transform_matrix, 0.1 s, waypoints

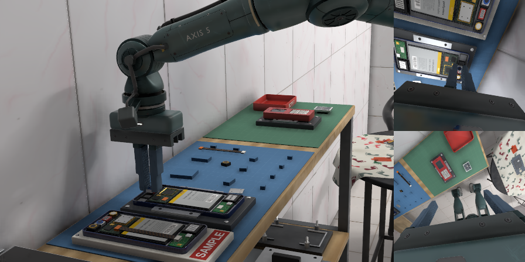R 416 30 282, 0 0 -100, 0 -100 0, 110. L 398 639 38, -1 1 -100, 96 28 -1, 11. Camera -260 1240 382, 65 -71 -28, -75 -66 -4
right matrix: 1.000 -0.001 0.001 0.416 -0.001 -1.000 0.000 0.030 0.001 0.000 -1.000 0.282; gripper: 0.110
left matrix: -0.280 0.960 -0.010 0.398 0.960 0.280 0.008 0.639 0.010 -0.007 -1.000 0.038; gripper: 0.011

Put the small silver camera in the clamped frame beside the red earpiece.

right matrix: 1.000 -0.001 0.000 0.415 -0.001 -1.000 0.000 0.030 0.000 0.000 -1.000 0.282
left matrix: -0.280 0.960 -0.005 0.400 0.960 0.280 0.013 0.644 0.014 -0.001 -1.000 0.037; gripper: 0.009
